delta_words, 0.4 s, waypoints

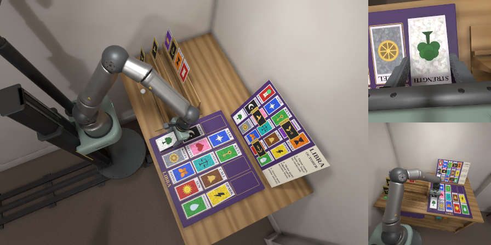R -61 1003 331, -39 90 -17, -40 0 92, 67. Camera 1860, 0 92 38, 100 0 0

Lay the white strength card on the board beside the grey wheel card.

R down 12 near 4 tipaway 0 close 2
